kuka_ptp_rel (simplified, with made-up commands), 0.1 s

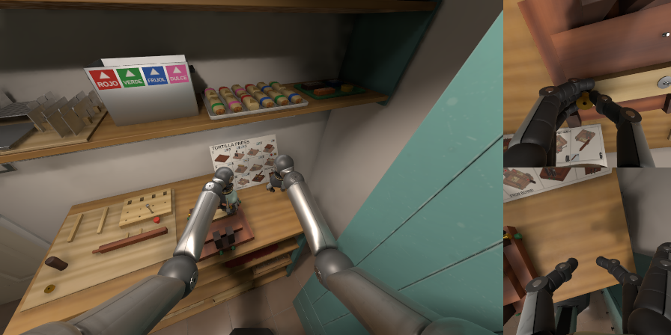R joints 34 -2 -14 74 -9 -91 103, 700 -133 174, 30 -4 -95, 14 -99 8, 27, tips 0 -23 145, 23 101 130, 0 22 147, -23 101 131. L joints 31 -7 -6 68 -21 -99 -55, 627 111 107, 1 1 -100, -10 99 1, 10, tips 0 12 143, 23 1 140, 0 -16 146, -23 -17 147. Torso joints 936. Base. Head 0 41. Camera 140 -1 811, 75 0 -66, 0 -100 0

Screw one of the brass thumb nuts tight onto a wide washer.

R: GRIP(27.2)
L: PTP_REL {A1 0.07, A2 -0.06, A3 0.44, A4 -0.13, A5 -1.12, A6 -0.03, A7 -1.49}
L: GRIP(0.3)
L: SET_thumb({thumb_x 0.0, thumb_y 1.5, thumb_z 1.0})
L: SET_index({index_x 0.0, index_y -1.8, index_z 0.6})
L: SET_middle({middle_x 0.0, middle_y -1.2, middle_z 0.9})
L: SET_ring({ring_x 0.0, ring_y -1.2, ring_z 0.7})
